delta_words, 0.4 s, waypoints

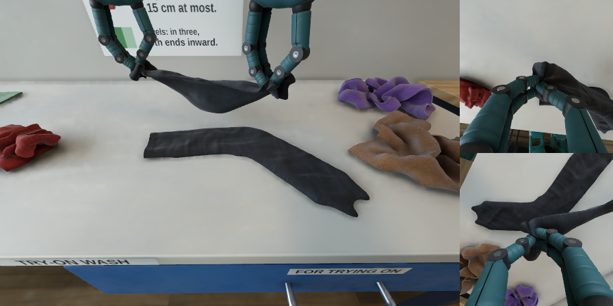R 65 95 303, 0 100 -1, -72 1 70, 0, tips 0 -9 146, 12 5 147, -12 6 147. L -190 95 401, -1 100 -1, 99 2 11, 0, tips 0 8 145, 12 -4 146, -12 -4 146. Base. Head 0 40. Camera 1048, 0 64 77, 100 0 0

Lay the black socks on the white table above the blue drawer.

R left 1 away 1 tipaway 0 open 1t500526485i500480490m500480490 L left 1 tipaway 0 open 1t500476486i500518490m500518490 B494484500
